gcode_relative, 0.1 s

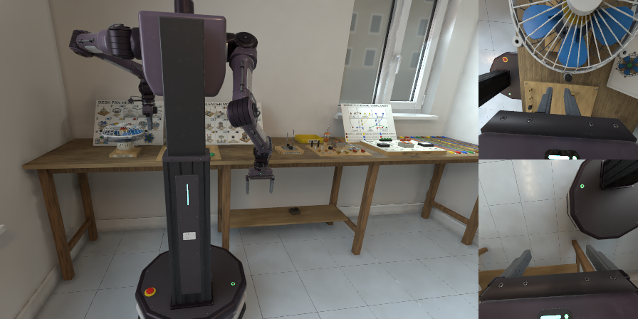R 118 -336 642, 0 0 -100, 0 100 0, 110. L 423 224 905, 0 0 -100, 100 0 0, 22. Base. Camera -990 -48 1184, 94 -15 -31, -15 -99 3

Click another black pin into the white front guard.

T2 G91 G1 X-13.0 Y-18.5 Z-10.7
